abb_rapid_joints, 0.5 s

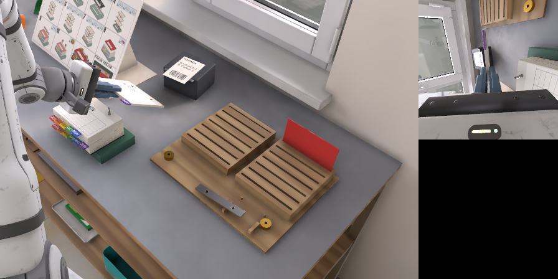R joints -50 35 119 -98 53 55, 541 299 175, 84 -23 -50, -50 4 -86, 4. Torso joints 480. Camera -30 -309 826, 62 36 -70, 56 -83 6
MoveAbsJ [-49.9,35.5,118.9,-98.2,52.5,55.2], vmax, fine, tool0;
g_MoveTo 3.9;
Set_torso [480.3];

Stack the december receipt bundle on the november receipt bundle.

MoveAbsJ [-62.3,48.6,118.0,-104.5,77.2,75.9], vmax, fine, tool0;
g_MoveTo 0.0;
